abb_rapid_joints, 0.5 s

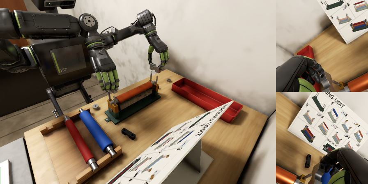R joints 128 11 -99 98 -90 84 -89, 455 33 1020, -1 0 -100, 100 -9 -1, 54, tips 15 13 125, 22 86 125, 4 77 124, -13 77 122, -27 79 109. L joints 134 68 -107 113 86 -82 49, 454 312 1023, -1 0 -100, -100 -8 1, 50, tips 15 -13 125, 21 -86 125, 4 -70 124, -12 -73 121, -28 -74 109. Torso joints 284. Base. Camera 867 -193 1321, -59 55 -60, 67 75 3
T_ROB_R: MoveAbsJ [127.6,11.2,-99.4,97.9,-90.4,83.7,-89.2], vmax, fine, tool0;
T_ROB_R: g_MoveTo 53.8;
T_ROB_R: Set_thumb [14.5,12.8,124.6];
T_ROB_R: Set_index [21.7,85.9,125.4];
T_ROB_R: Set_middle [4.3,77.1,124.5];
T_ROB_R: Set_ring [-12.8,77.4,121.6];
T_ROB_R: Set_little [-27.2,79.4,109.5];
T_ROB_L: MoveAbsJ [134.0,67.9,-107.1,113.4,86.3,-81.8,49.2], vmax, fine, tool0;
T_ROB_L: g_MoveTo 50.1;
T_ROB_L: Set_thumb [14.5,-12.9,124.6];
T_ROB_L: Set_index [21.2,-86.1,125.3];
T_ROB_L: Set_middle [4.4,-69.9,124.4];
T_ROB_L: Set_ring [-12.4,-72.7,121.5];
T_ROB_L: Set_little [-27.5,-74.5,109.1];
Set_torso [284.2];
Set_base [0.0,0.0,0.0];

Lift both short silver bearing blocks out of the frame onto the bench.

T_ROB_R: MoveAbsJ [122.2,5.7,-101.8,83.8,-93.7,80.2,-96.8], vmax, fine, tool0;
T_ROB_R: g_MoveTo 39.2;
T_ROB_R: Set_thumb [17.5,29.9,122.6];
T_ROB_R: Set_index [20.7,70.1,124.4];
T_ROB_R: Set_middle [4.3,76.9,124.7];
T_ROB_R: Set_ring [-12.9,77.5,121.6];
T_ROB_R: Set_little [-27.3,79.2,109.5];
T_ROB_L: MoveAbsJ [133.2,78.2,-105.9,114.7,85.0,-82.4,40.0], vmax, fine, tool0;
T_ROB_L: g_MoveTo 35.5;
T_ROB_L: Set_thumb [16.5,-30.9,122.4];
T_ROB_L: Set_index [20.3,-70.2,124.2];
T_ROB_L: Set_middle [4.4,-70.3,124.5];
T_ROB_L: Set_ring [-12.4,-73.1,121.5];
T_ROB_L: Set_little [-27.4,-75.1,109.1];
